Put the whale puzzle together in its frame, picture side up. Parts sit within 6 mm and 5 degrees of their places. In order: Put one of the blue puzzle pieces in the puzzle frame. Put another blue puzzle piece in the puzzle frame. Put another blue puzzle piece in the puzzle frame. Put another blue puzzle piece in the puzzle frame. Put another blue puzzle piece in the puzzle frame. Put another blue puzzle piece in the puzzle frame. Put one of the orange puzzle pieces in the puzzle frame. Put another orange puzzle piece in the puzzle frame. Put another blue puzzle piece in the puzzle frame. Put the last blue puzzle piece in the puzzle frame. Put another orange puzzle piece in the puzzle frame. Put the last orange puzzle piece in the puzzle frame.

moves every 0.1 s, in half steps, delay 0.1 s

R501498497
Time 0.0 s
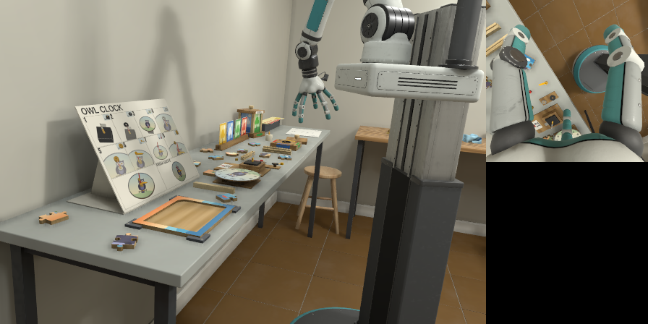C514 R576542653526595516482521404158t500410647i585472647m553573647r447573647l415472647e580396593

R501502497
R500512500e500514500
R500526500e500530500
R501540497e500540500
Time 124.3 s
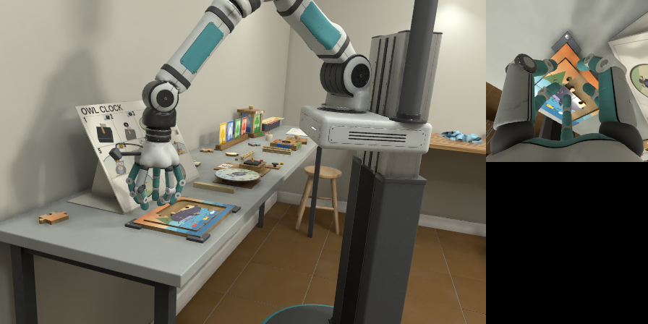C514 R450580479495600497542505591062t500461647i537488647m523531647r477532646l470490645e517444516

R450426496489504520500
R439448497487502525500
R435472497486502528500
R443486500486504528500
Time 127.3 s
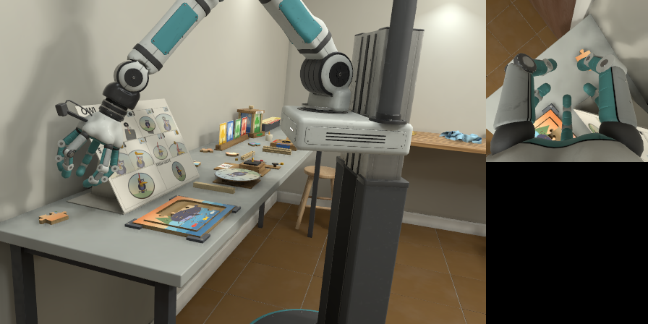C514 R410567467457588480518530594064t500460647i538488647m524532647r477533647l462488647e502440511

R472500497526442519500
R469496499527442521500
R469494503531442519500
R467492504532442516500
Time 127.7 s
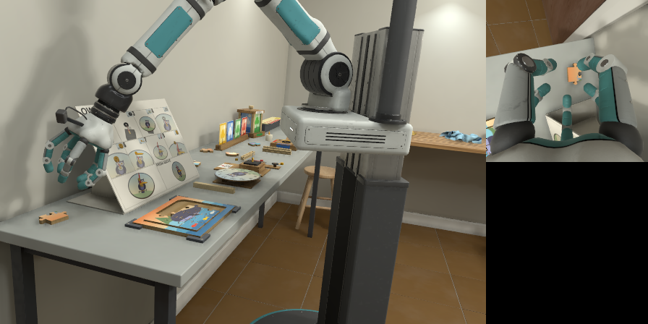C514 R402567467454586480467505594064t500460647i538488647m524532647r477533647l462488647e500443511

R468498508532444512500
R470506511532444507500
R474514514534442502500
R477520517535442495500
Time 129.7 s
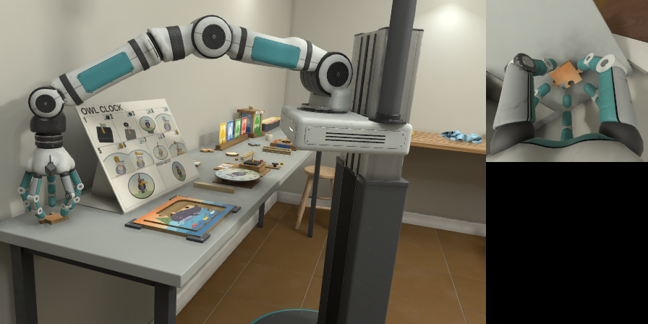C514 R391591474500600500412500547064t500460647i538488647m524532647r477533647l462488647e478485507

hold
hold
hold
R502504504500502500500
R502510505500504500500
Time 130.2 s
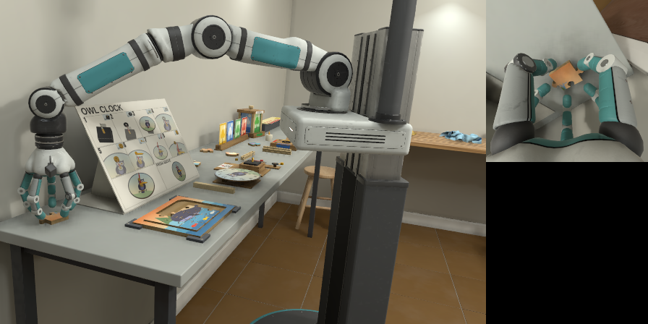C514 R391591474500600500412500548064t500460647i538488647m524532647r477533647l462488647e478485507

R502514505500504500500
R503514503
R503510503
R503506501
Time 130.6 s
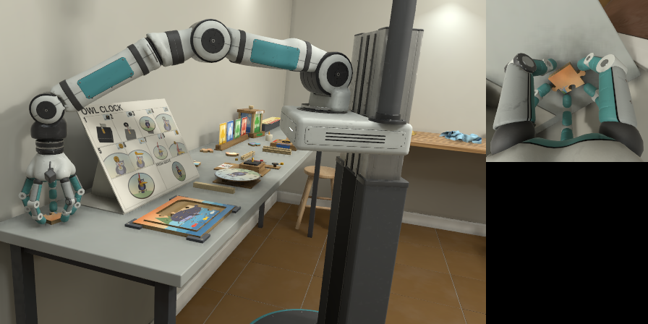C514 R391594475500600500413500549064t500460647i538488647m524532647r477533647l462488647e478487507

R501502502
hold
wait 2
Rt500504500i497501500m497497500r502497500l504501500
Rt500505500i495502500m496496500r503496500l505501500
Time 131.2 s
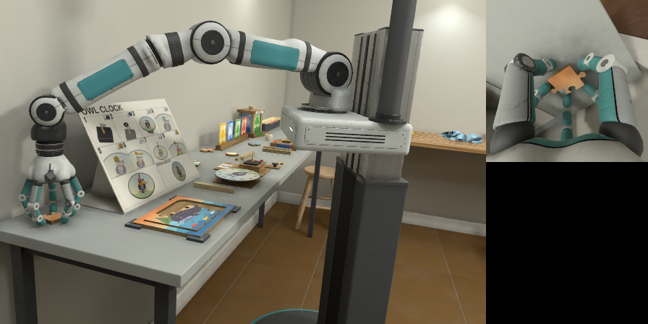C514 R391595475500600500413500549063t500461647i538488647m523532647r477532647l463488647e478488507

Rt500505500m496496500
Rt500505500i495502500m497495500r503496500l505502500
Rt500505500i500500499m500499500r500499500l500501500
Rt500505500i501500500r499500500
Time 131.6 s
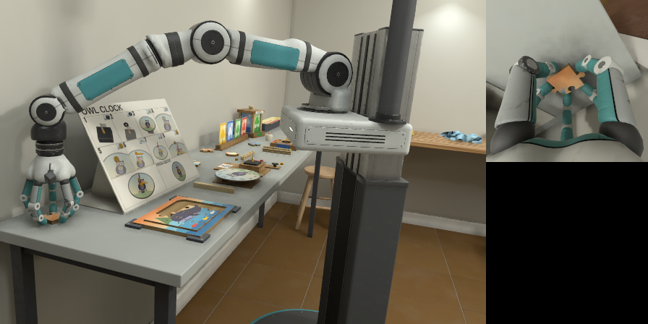C514 R391595475500600500413500549053t500468647i534488647m520529647r479530647l466488647e478488507

Rt500505500
Rt500502499i496502499m497495498r503495498l505502498
hold
Rm496494498
Rm497496499r502496499l502502499
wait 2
R503480501
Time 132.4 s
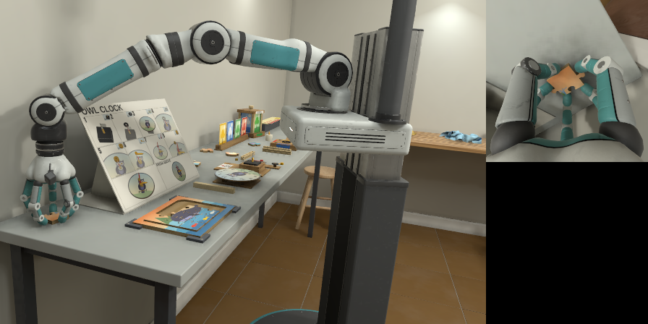C514 R391595475500600500413500549052t500469647i533488646m519529647r480529646l468489646e478488507

R505458498
R511432491497500503500
R518418481497500508500i499502499m499495498l502503499
R530412469495496513500
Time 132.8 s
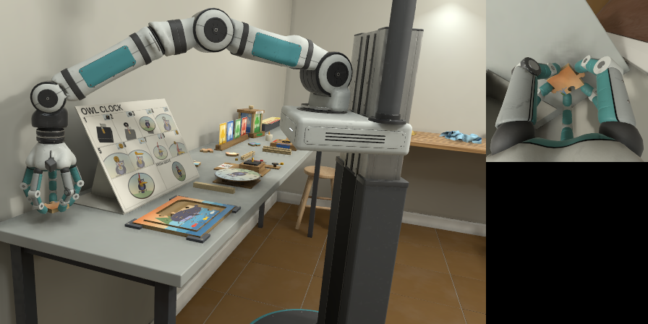C514 R393583472497600499413498549051t500469647i533488646m519528647r480529646l468489646e481476507

R545420460493492519500
R564436451489490525500
R577456447486488526500
R584474449484488527500
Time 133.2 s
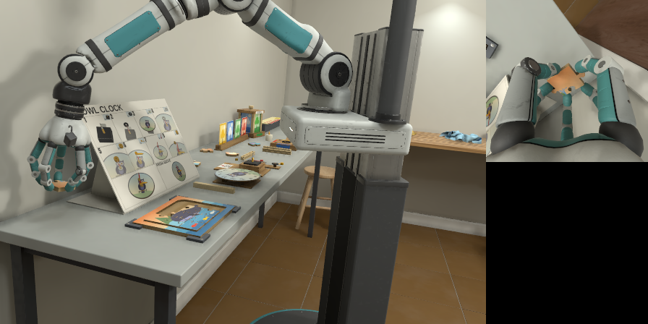C514 R405569461480597490411486543051t500469647i533488646m520528646r480529646l468489646e494452506

R585488450486486526500
R580494455487486524500
R574494460487486519500
R561494466491488515500
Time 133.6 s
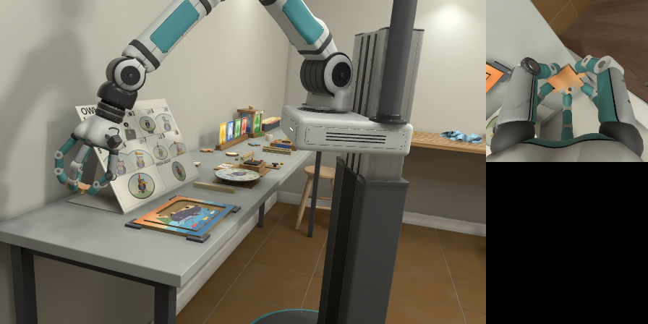C514 R421567451465591478411474536051t500469647i533488646m520528646r480529646l468489646e506440504

R549496473496488511500
R537498479498488505500
R526496486499490503500
R515498493t500502499i499503500m499496499r500496499l502503500
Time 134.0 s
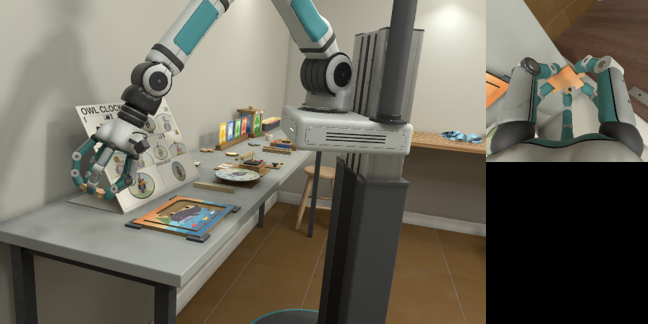C514 R429567446462588473409470529051t500469647i533488646m520528646r480529646l468489646e511437503

hold
hold
hold
B498497500
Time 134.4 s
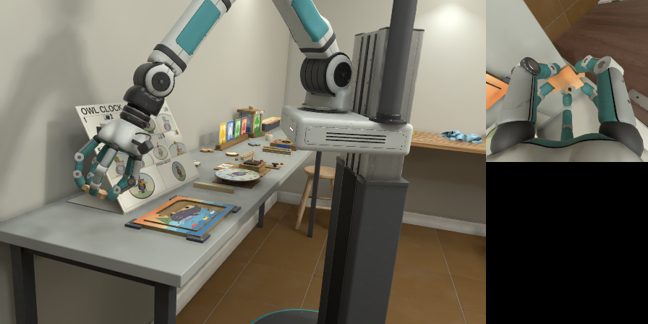C514 R430567445462588473409470529052t500469646i533489646m520528647r479529646l468489647e511437503

B494489500
B488477500
B482465500
B478455500
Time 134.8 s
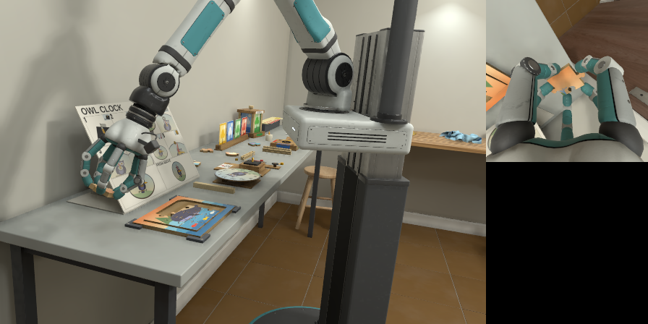C514 R434567454462588473409470529052t500469646i533489646m520528647r479529646l468489647e515436512

B475449500
B473446500
B472446500
B474449500
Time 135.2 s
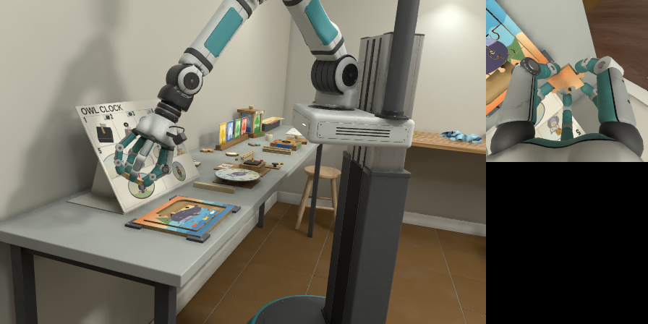C514 R445567478462588473409470529052t500469646i533489646m520528647r479529646l468489647e526437535

B477454500
B481462501
B486473501
B493485500
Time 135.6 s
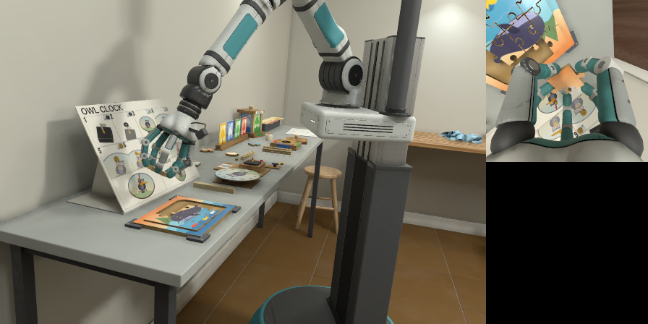C514 R453566495462588472409470529052t500469646i533489646m520528647r479529646l468489647e534437552

hold
hold
hold
hold
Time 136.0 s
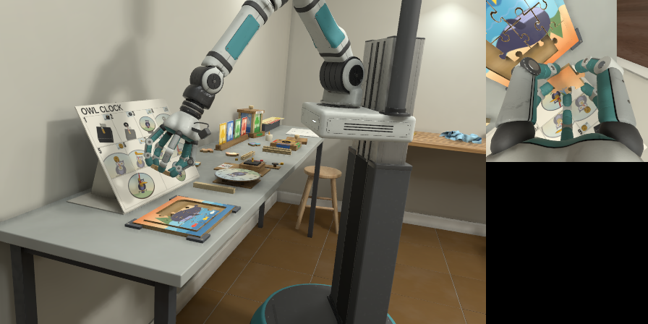C514 R453567495462588473409470529052t500469646i533489646m520528647r479529646l468489647e534437553

hold
hold
hold
hold
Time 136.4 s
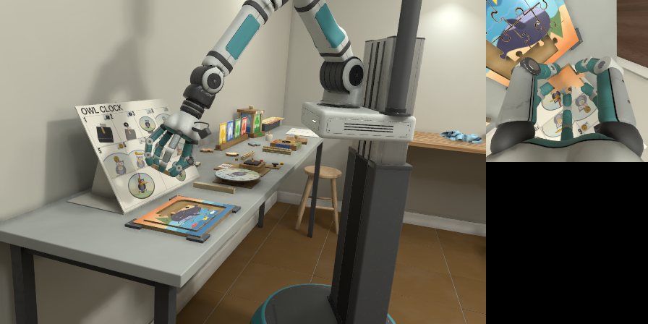C514 R453567496462588473409470529052t500469646i533489646m520528647r479529646l468489647e534437554

R503498501507484506500
R504498498514466511500
R506502495520452515500
R510504493525442517500
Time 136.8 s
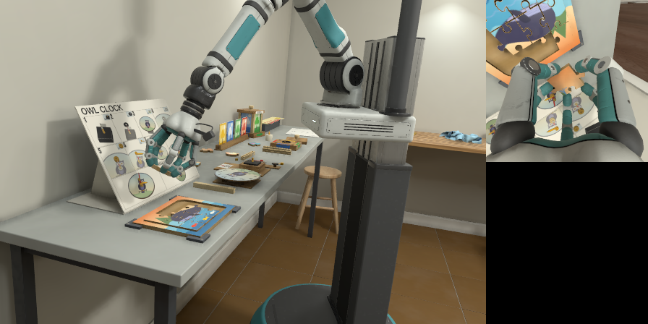C514 R454567495462588473408462505052t500469646i533489646m520528647r479529646l468489647e534437553

R511504491526436519500
R512502488527436516500
R511504491527436516500
R507508492527436516500
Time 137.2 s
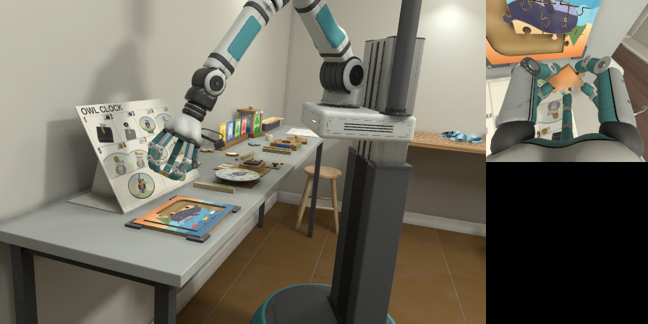C514 R456569492463589473423455455052t500469646i533489646m520528647r479529646l468489647e534438552

R505516496528434514500
R504520498529434511500
R504522498530434508500
R504522498532434503500
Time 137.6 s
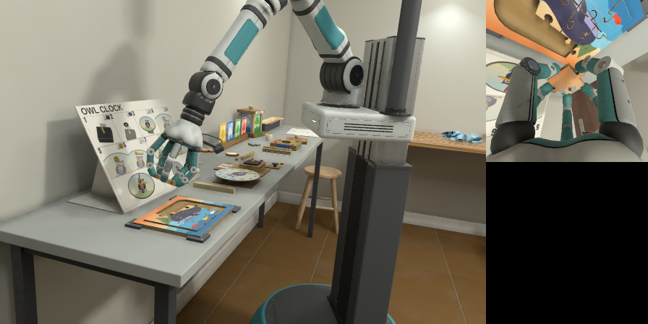C514 R457574491470593476465466413052t500469646i533489646m520528647r479529646l468489647e532441549

R501524497534432498500
R501526497534430493500
R502528499533430490500
R502528499529430487500
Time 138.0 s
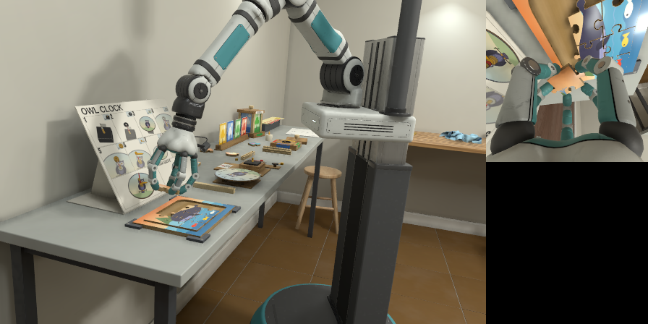C514 R457580491485598489514491401052t500469646i533489646m520528647r479529646l468489647e527449545

R502526499525430487500
R502524499520428486500
R500522500515428489500
R500520500509428491500
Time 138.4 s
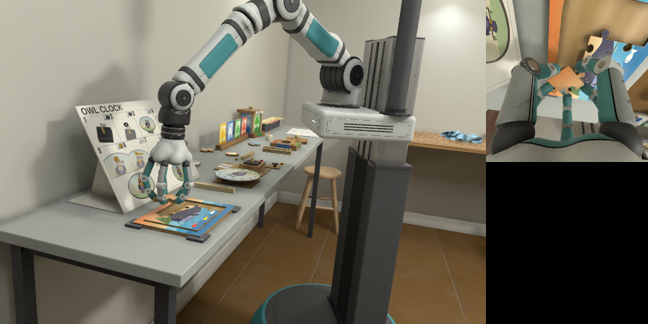C514 R457586490498600499562500422052t500469646i533489646m520528647r479529646l468489647e522459541

R501514502505428496500
R503510501502430499500
R503508501500440500500
R503506501500454500500
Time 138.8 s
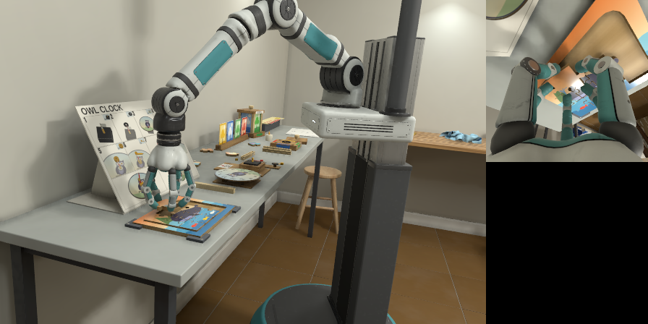C514 R457589490500600500591500460052t500469646i533489646m520528647r479529646l468489647e520462540

R501504502500474500500
R501504502
hold
R501500502
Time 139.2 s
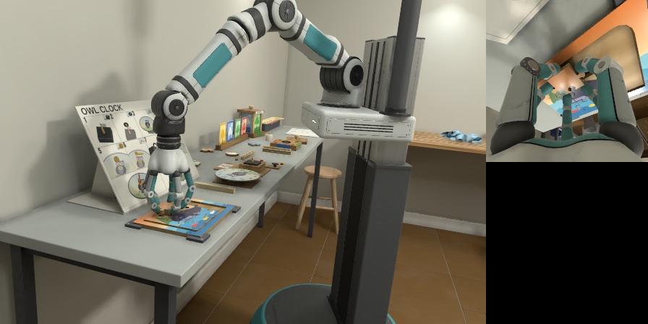C514 R457590490500600500594500467052t500469646i533489646m520528647r479529646l468489647e520463540

hold
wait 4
R503500503
R503502503
R502502504
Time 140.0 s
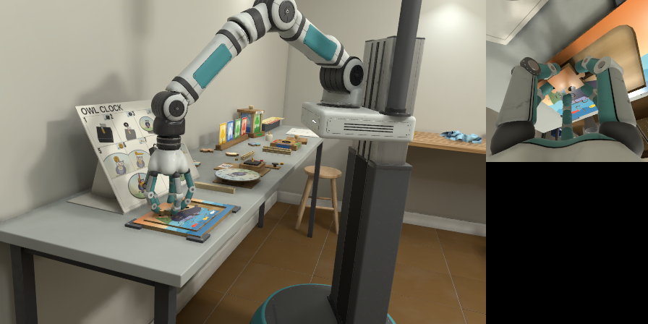C514 R457591491500600500594500466052t500469646i533489646m520528647r479529646l468489647e520463539

R501502502
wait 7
Rt500499500i501500500m501501500r499501500l499500500
hold
hold
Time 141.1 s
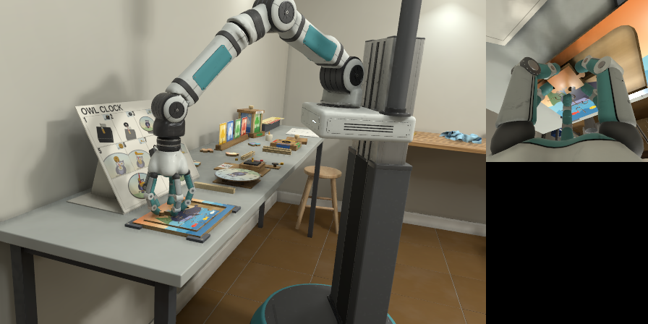C514 R457591491500600500594500466054t500468646i534488646m520530647r479530647l467489647e520464539

Rt500498500i501500500m501500500l499500500
Rt500499500r499500500
Rm501500500l499500500
Ri501500500m501501500
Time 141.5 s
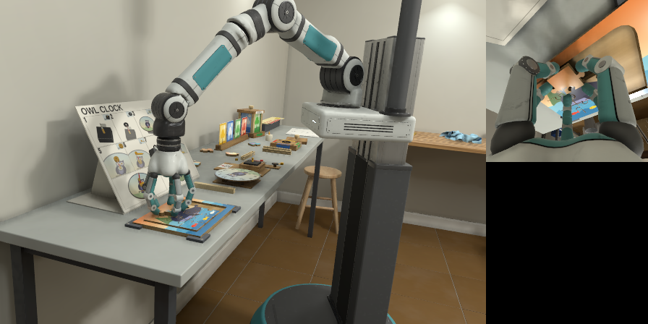C514 R457591491500600500594500466056t500467646i535488647m521530647r478531647l466488647e520464539

Rr499501500l499500500
hold
Rt500499500i501500500
Rt500498500i501500500m501501500r499501500l499500500
Ri501500500
Rt500498500i501500500r499501500
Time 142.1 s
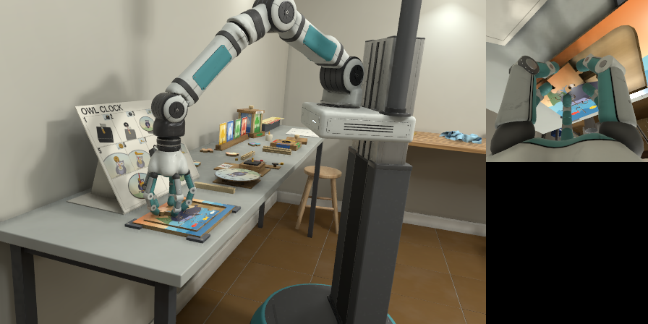C514 R457591491500600500594500466060t500464646i537488647m523531647r477532647l465488647e520464539

Ri501500500l499500500
Rt500499500i501500500
Rt500499500i501500500
Ri501500500l499500500
Ri501500500
hold
Ri501500500
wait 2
R501486502
R501474502
R501478502
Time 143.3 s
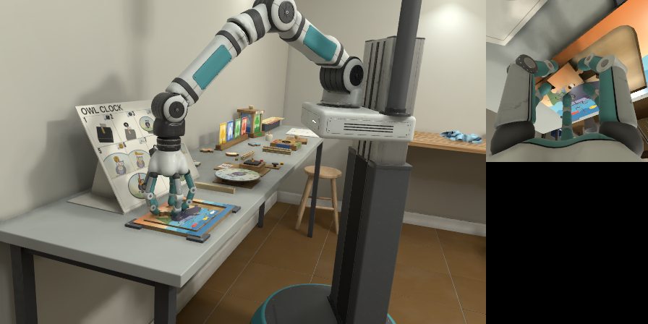C514 R457589491500600500594500466061t500463647i539488647m523531647r476533647l463488647e520462540

hold
R503498503
hold
Rt500502500i498500500m499498500r501498500l503501500
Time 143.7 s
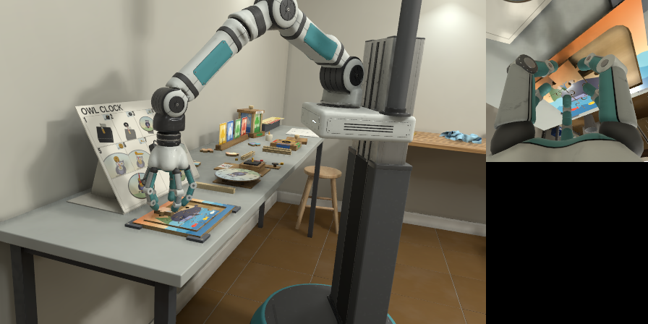C514 R457588491500600500594500466061t500463647i539488647m523531647r476533647l463488647e521462540

R501498502t500505500i495501500m497495500r503495500l506502500
Rt500508500i491503500m495492500r505493500l509503500
Rt500510500i489503500m493491500r506491500l511504500
Rt500511500i489504500m493490500r507491500l511504500
Rt500511500i489504500m493490500r507490500l512504500
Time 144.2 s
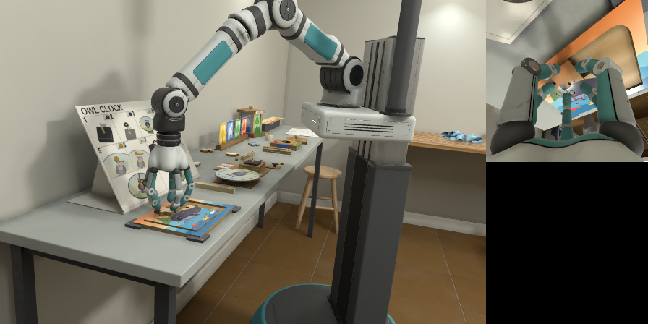C514 R457588491500600500594500466039t500474647i528491647m516522647r482524647l474492647e520462540

Rt500511500i489504499m493490499r507490499l512504499
Rt500508500i488504499m493490499r507490499l507502499
Rt500505500i492502500m496495500r504495500l507502499
Rt500504500m497496500r503496500
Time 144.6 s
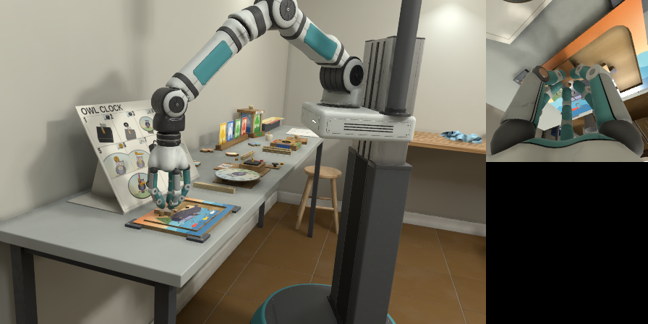C514 R457588491500600500594500466016t500485647i517495647m509513647r489514647l484495647e520462540

Rt500501499i499500499m499499499r501499499l501500499
Rt500505498i494502497m496494497r504495497l505502497
Rt500501500i498501500m499499500r501499500l501500500
R501496502i499500500m499499500r501500500l501500500
Rt500502499i497501498m498497498r502498499l503501499
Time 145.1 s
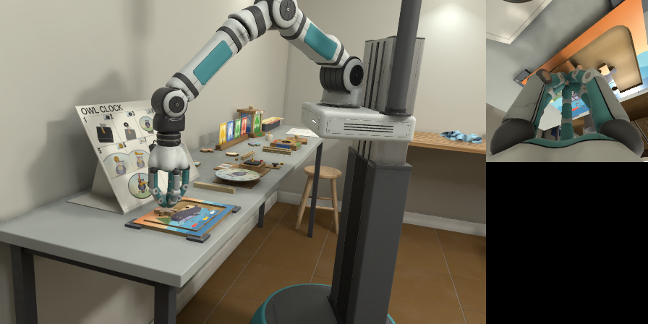C514 R457588491500600500594500466009t500488647i513496646m507509646r492511646l488496646e520462540

R500498500t500501500i499501500m500501500r501498500l501500500
Rt500500501m500501500
R501504502t500499501m501501501
R502506504r501499500
R502506504t500500499
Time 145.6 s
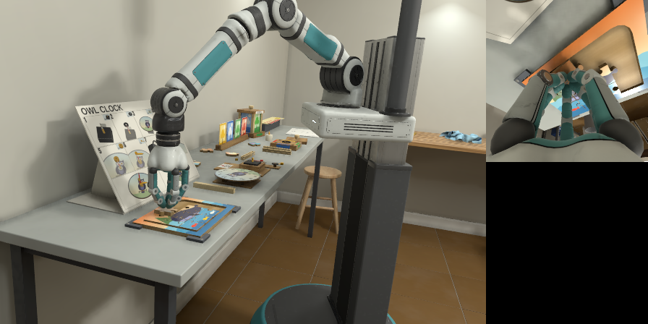C514 R457589490500600500594500466009t500488647i513496647m507510647r492510647l488496647e520463540

hold
hold
hold
R503498501
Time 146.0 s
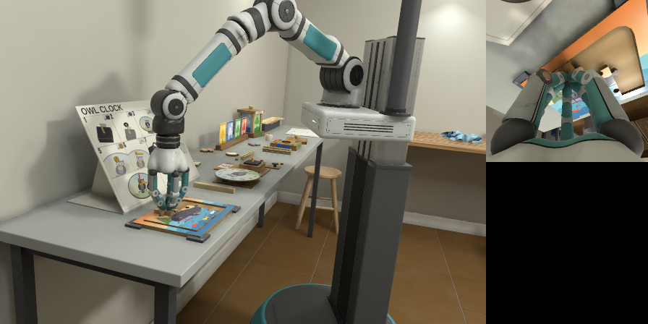C514 R457590491500600500594500466009t500487647i513496647m508510647r493510647l488496646e520463540

R503500501
hold
hold
hold
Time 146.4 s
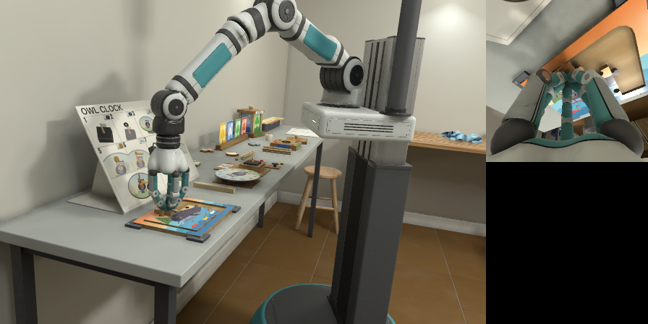C514 R457590490500600500594500466009t500487647i513496647m508510647r493510647l488496646e520463540

hold
R502498504l500500501
R502498505
R503498507
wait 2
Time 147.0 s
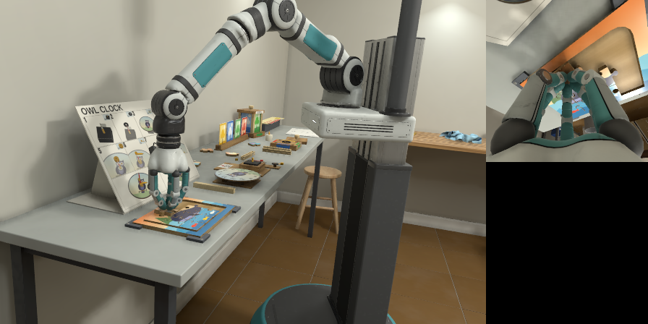C514 R457590491500600500594500466009t500487647i513496647m508510647r493510647l488496647e520463540

R499500503
R498500501
R497498499
R500498496l500499500
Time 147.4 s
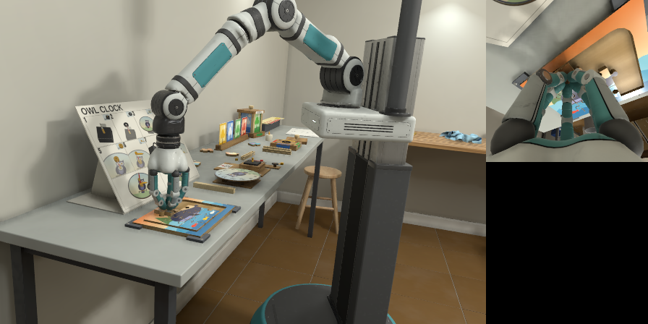C514 R457590491500600500594500466009t500487647i513496647m508510647r493511647l489497647e520463540

R503500497
R506500499
R507498501l499500500
R508498503
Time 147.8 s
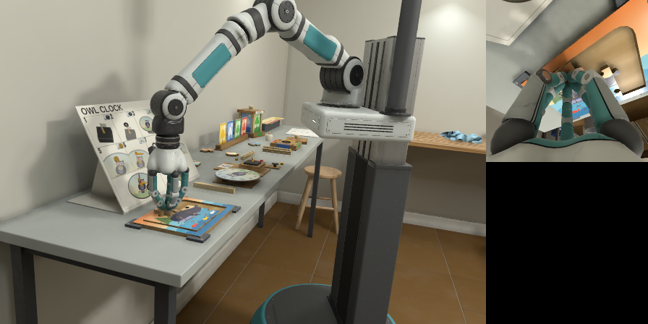C514 R457590490500600500594500466009t500487647i513496647m508510647r493510647l489496646e520463540

R505500506
hold
R501498506
R500496504
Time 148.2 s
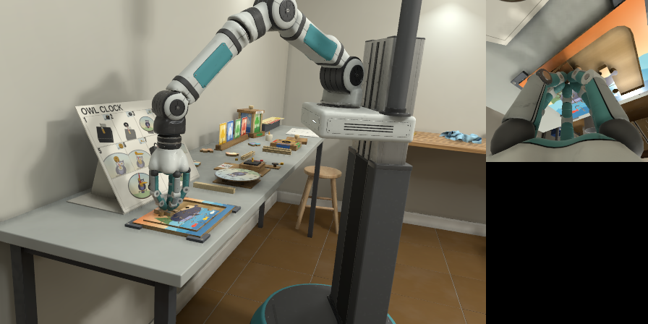C514 R457590491500600500594500466009t500487647i513496647m508510647r493510647l489496646e520463540

R500494504
hold
hold
R503496501
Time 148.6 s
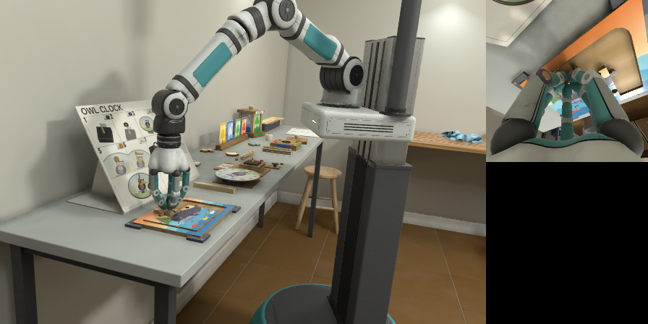C514 R457590491500600500594500466009t500487647i513496647m508510647r493510647l488496647e520462540

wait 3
Rt500497500i503499500m502503500r498503500l497499500
Rt500493500i506498500m504506500r496506500l493498500
Rt500490500i509497500m506508500r494508500l490497500
Rt500489500i511496500m507509500r493509500l489496500
